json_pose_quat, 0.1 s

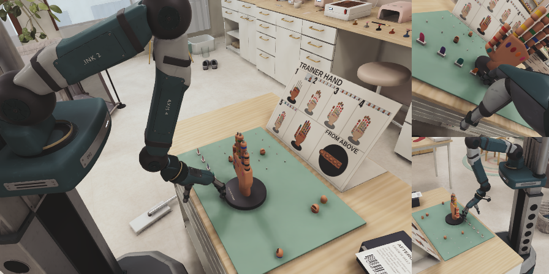R 380 87 27, -1 4 -100, 99 16 0, 96, tips 15 -12 123, 21 105 125, 4 102 126. Base. Camera 465 -512 685, -7 81 -58, 99 0 -12
{"arm": {"position": [0.380, 0.087, 0.027], "rotation": [0.016, -0.648, -0.762, -0.012], "gripper": 0.096, "thumb": [0.015, -0.012, 0.123], "index": [0.021, 0.105, 0.125], "middle": [0.004, 0.102, 0.126]}, "base": [0.000, 0.000, 0.000]}

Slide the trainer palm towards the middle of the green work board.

{"arm": {"position": [0.389, 0.088, 0.026], "rotation": [0.016, -0.651, -0.759, -0.012], "index": [0.021, 0.106, 0.124], "middle": [0.004, 0.108, 0.125]}}
